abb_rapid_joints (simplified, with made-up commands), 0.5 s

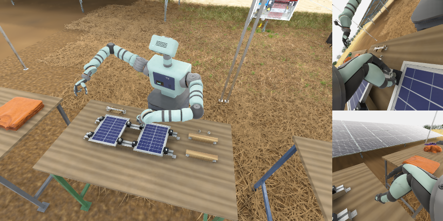R joints 121 119 -119 111 -112 32 -101, 517 -472 191, 49 50 -71, 71 -70 -1, 35, tips 13 7 105, 13 71 105, 5 36 62. L joints 89 47 -74 91 -78 71 105, 476 14 80, -2 -5 -100, 32 95 -5, 12, tips 12 -22 104, 13 -57 106, 6 -36 62. Torso joints 204. Base. Camera 1089 499 966, -65 -31 -70, -46 89 3
T_ROB_R: MoveAbsJ [120.7,119.0,-118.7,111.4,-111.8,32.4,-101.2], v10, fine, tool0;
T_ROB_R: g_MoveTo 34.6;
T_ROB_R: Set_thumb [13.1,6.6,104.6];
T_ROB_R: Set_index [13.2,71.2,105.5];
T_ROB_R: Set_middle [5.4,36.4,61.9];
T_ROB_L: MoveAbsJ [89.5,46.7,-74.0,91.0,-78.4,70.6,104.9], v10, fine, tool0;
T_ROB_L: g_MoveTo 11.9;
T_ROB_L: Set_thumb [12.3,-22.1,104.3];
T_ROB_L: Set_index [12.6,-56.6,105.6];
T_ROB_L: Set_middle [5.6,-36.4,62.1];
Set_torso [203.9];
Set_base [0.0,0.0,0.0];

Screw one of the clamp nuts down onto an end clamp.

T_ROB_R: MoveAbsJ [120.7,118.9,-118.7,111.4,-111.9,32.4,-101.0], v10, fine, tool0;
T_ROB_R: g_MoveTo 34.8;
T_ROB_R: Set_index [13.2,71.6,105.5];
T_ROB_R: Set_middle [5.4,36.7,62.0];
T_ROB_L: MoveAbsJ [88.7,49.3,-73.9,96.3,-81.4,62.9,119.2], v50, fine, tool0;
T_ROB_L: Set_thumb [12.4,-21.7,104.3];
T_ROB_L: Set_index [12.8,-56.3,104.8];
T_ROB_L: Set_middle [5.5,-36.3,62.1];
Set_base [0.1,0.1,0.0];
